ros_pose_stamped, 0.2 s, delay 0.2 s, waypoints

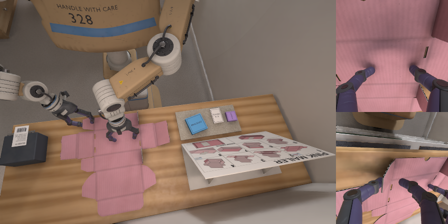R 337 -155 39, 22 41 -89, -10 91 39, 27, tips 0 -22 146, 0 21 146. L 421 -5 19, 21 -1 -98, 0 100 -1, 68, tips 0 42 146, 0 -42 146. Base. Camera 618 104 754, -37 13 -92, 16 98 7
right_pose: {position: {x: 0.3366, y: -0.1553, z: 0.0391}, orientation: {x: -0.027, y: 0.971, z: 0.206, w: 0.121}}
right_gripper: {position: 0.0265}
right_thumb: {thumb_x: 0.0000, thumb_y: -0.0221, thumb_z: 0.1463}
right_index: {index_x: 0.0000, index_y: 0.0210, index_z: 0.1465}
left_pose: {position: {x: 0.4211, y: -0.0048, z: 0.0186}, orientation: {x: 0.000, y: 0.994, z: -0.005, w: 0.107}}
left_gripper: {position: 0.0675}
left_thumb: {thumb_x: 0.0000, thumb_y: 0.0424, thumb_z: 0.1457}
left_index: {index_x: 0.0000, index_y: -0.0418, index_z: 0.1465}
base: {forward: 0.0000, left: 0.0000, turn_left: 0.000}

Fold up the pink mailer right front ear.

right_pose: {position: {x: 0.3332, y: -0.1142, z: 0.0491}, orientation: {x: -0.027, y: 0.971, z: 0.206, w: 0.122}}
right_gripper: {position: 0.0260}
right_thumb: {thumb_x: 0.0000, thumb_y: -0.0210, thumb_z: 0.1461}
right_index: {index_x: 0.0000, index_y: 0.0213, index_z: 0.1467}
left_pose: {position: {x: 0.4194, y: -0.0030, z: 0.0048}, orientation: {x: -0.001, y: 0.994, z: 0.002, w: 0.106}}
left_gripper: {position: 0.0727}
left_thumb: {thumb_x: 0.0000, thumb_y: 0.0415, thumb_z: 0.1468}
left_index: {index_x: 0.0000, index_y: -0.0478, index_z: 0.1485}
base: {forward: 0.0005, left: 0.0001, turn_left: 0.001}
